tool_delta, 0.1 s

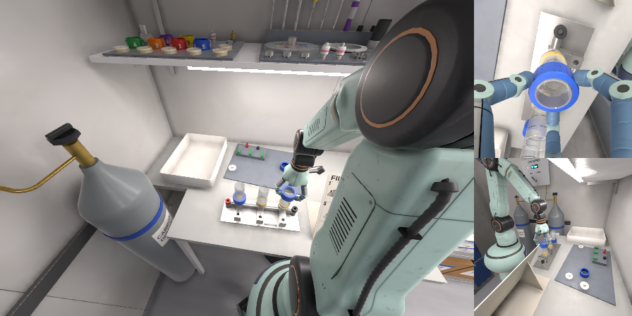R 211 538 367, 0 100 0, -38 0 -92, 51, tips 0 -32 145, 30 17 146, -30 17 146. Base. Camera 724, 0 69 72, 100 0 0

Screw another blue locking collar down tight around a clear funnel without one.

R500500533500500500485t500531485i460477474m540478475 B500500500
